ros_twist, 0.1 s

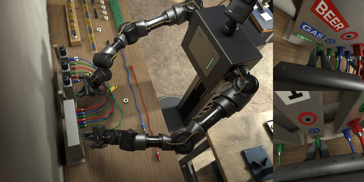R 767 -104 968, 64 -7 -77, -10 -99 0, 16. L 789 148 967, 59 -46 -66, -10 -86 50, 16. Base. Camera 788 538 2125, -25 -43 -87, -93 34 10

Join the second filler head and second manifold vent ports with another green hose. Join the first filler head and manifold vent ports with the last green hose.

right_twist: {linear: {x: 0.000, y: 0.000, z: 0.000}, angular: {x: 0.00, y: 0.00, z: 0.00}}
right_gripper: {position: 0.000}
left_twist: {linear: {x: 0.000, y: 0.000, z: 0.000}, angular: {x: 0.00, y: 0.00, z: 0.00}}
left_gripper: {position: 0.000}
cmd_vel: {linear: {x: 0.000, y: 0.000}, angular: {z: 0.00}}
